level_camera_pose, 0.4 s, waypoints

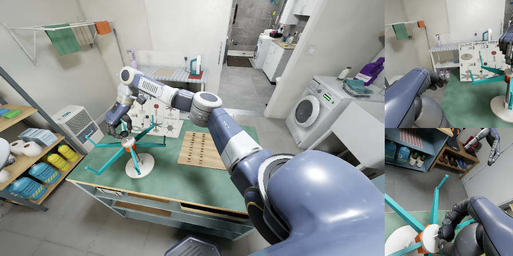R -295 403 390, 0 100 0, -73 0 -68, 23, tips 15 28 124, 24 66 125, 6 67 125, -10 43 56, -22 41 51. L -542 363 158, 43 80 42, 28 32 -90, 96, tips 15 12 123, 21 -106 124, 4 -106 125, -13 -107 122, -28 -104 102. Base. Camera 1530, 0 69 72, 100 0 0
R426601347500600500427500432023t500500500i500500500m500500500r500500500l500500500 L364591290543580542528532410096t500500500i500500500m500500500r500500500l500500500 B500500500

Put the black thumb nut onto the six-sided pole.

R426602347500600501429500430009t501514496i499493498m500492497 L365590290543580542528532409096
